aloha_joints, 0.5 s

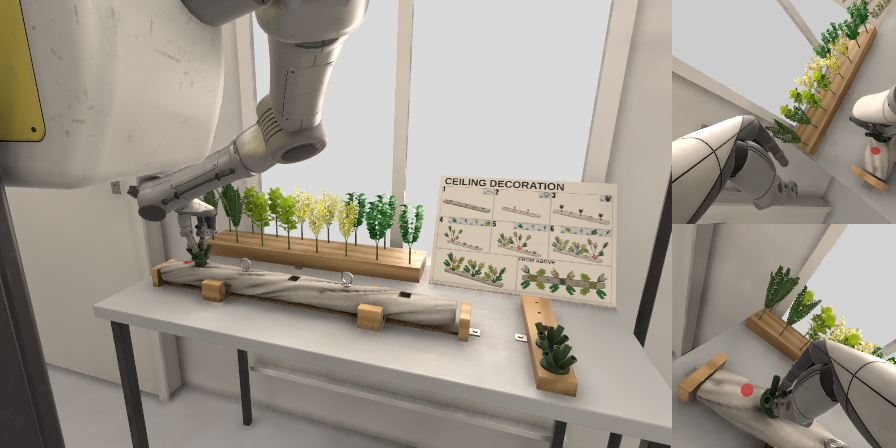R joints 68 -6 -97 66 30 -76 111, 591 229 69, 4 0 -100, 100 -9 4, 1, tips 17 38 134, 18 63 136, 7 48 71, -11 45 64. L joints 44 84 -56 123 48 -52 34, 614 390 289, 10 24 -97, -90 44 1, 11, tips 15 -31 134, 17 -70 135, 7 -47 80, -11 -44 71. Torso joints 890. Base. Camera -234 -334 397, 93 24 -27, 24 -97 0
[0.772, 1.464, -0.986, 2.150, 0.845, -0.913, 0.589, 0.11, 0.015, -0.031, 0.134, 0.017, -0.070, 0.135, 0.007, -0.047, 0.080, -0.011, -0.044, 0.071, 1.195, -0.111, -1.698, 1.159, 0.522, -1.332, 1.939, 0.00, 0.017, 0.038, 0.134, 0.018, 0.063, 0.136, 0.007, 0.048, 0.071, -0.011, 0.045, 0.064, 0.890, 0.000, 0.000, 0.000]

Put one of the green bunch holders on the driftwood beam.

[0.772, 1.464, -0.986, 2.150, 0.845, -0.912, 0.588, 0.11, 0.015, -0.031, 0.134, 0.016, -0.071, 0.135, 0.007, -0.047, 0.080, -0.011, -0.044, 0.071, 1.167, -0.130, -1.714, 1.109, 0.505, -1.301, 1.937, 0.00, 0.018, 0.043, 0.132, 0.018, 0.057, 0.134, 0.007, 0.048, 0.072, -0.011, 0.045, 0.063, 0.890, 0.000, 0.000, 0.000]
